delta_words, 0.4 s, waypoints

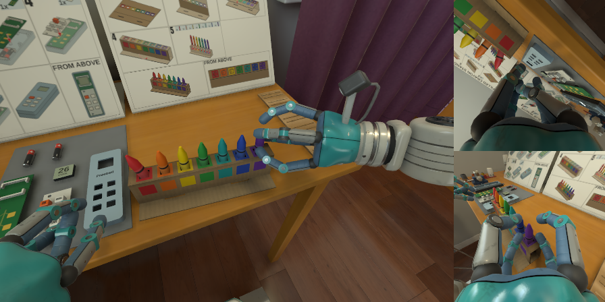R 61 219 238, -92 19 33, 36 70 61, 36, tips 0 -25 123, 24 0 123, 0 24 123, -25 0 123. L -179 240 97, -9 56 83, 6 83 -55, 0, tips 0 -22 111, 18 0 130, 0 -25 130, -17 0 131. Base. Head -20 47. Camera 314, 0 73 68, 100 0 0

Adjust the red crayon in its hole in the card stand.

R right 39 up 28 near 7 close 1t500500500i500500500m500500500r500500500 L right 0t500498498i501500500m500503500r500500500
